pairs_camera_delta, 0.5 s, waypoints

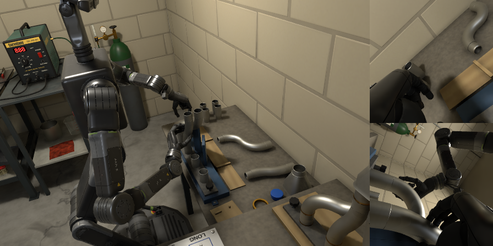R 8 45 1269, 71 -46 53, -69 -60 40, 33, tips 16 22 125, 21 69 126, 4 71 125, -12 71 121, -27 66 109. L -8 -49 1482, 14 83 54, -96 24 -13, 26, tips 15 -18 124, 15 -75 125, 6 -43 75, -10 -40 66, -21 -39 60. Base. Camera 876, -13 -83 -53

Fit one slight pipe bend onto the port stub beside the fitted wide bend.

R: position x=-1 y=+1 z=+0 rotation rx=-0.1 ry=+0.0 rz=+0.0 grip=+18 thumb thumb_x=-1 thumb_y=-9 thumb_z=+0 index index_x=+0 index_y=+10 index_z=+0 middle middle_x=+0 middle_y=+10 middle_z=+0 ring ring_x=+0 ring_y=+10 ring_z=+0 little little_x=+0 little_y=+15 little_z=+1 | L: position x=+0 y=+0 z=+0 rotation rx=+0.0 ry=+0.0 rz=+0.1 grip=-1 thumb thumb_x=+0 thumb_y=+0 thumb_z=+0 index index_x=+0 index_y=+0 index_z=+0 middle middle_x=+0 middle_y=+0 middle_z=+0 ring ring_x=+0 ring_y=+0 ring_z=+0 little little_x=+0 little_y=+0 little_z=+0 | base forward=+0 left=+0 turn_left=+0.0
